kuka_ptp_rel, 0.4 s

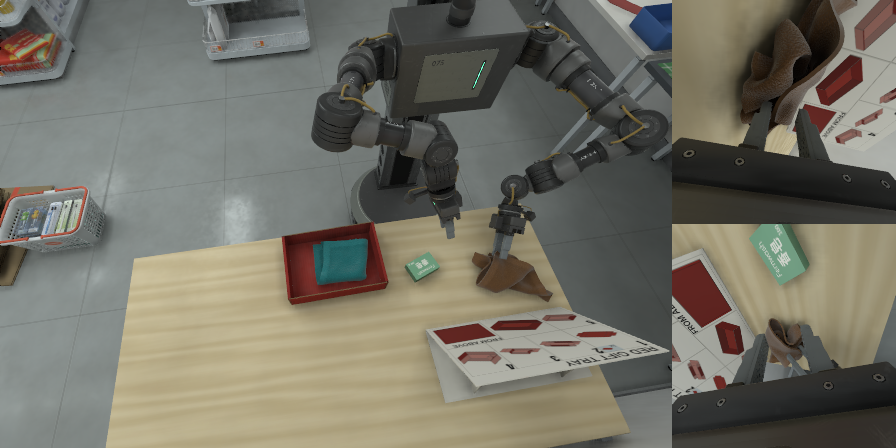R joints 110 24 -107 115 -60 -12 87, 557 -91 170, 41 25 -88, -91 1 -42, 40. L joints 87 28 -120 112 -12 -59 41, 611 94 57, 80 -28 -53, 56 2 83, 30. Torso joints 681. Base. Camera 921 -436 995, -45 3 -89, 12 99 -2

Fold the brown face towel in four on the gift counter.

L: PTP_REL {A1 0.00, A2 -0.09, A3 0.21, A4 -0.10, A5 -0.72, A6 0.12, A7 0.40}
L: GRIP(23.1)
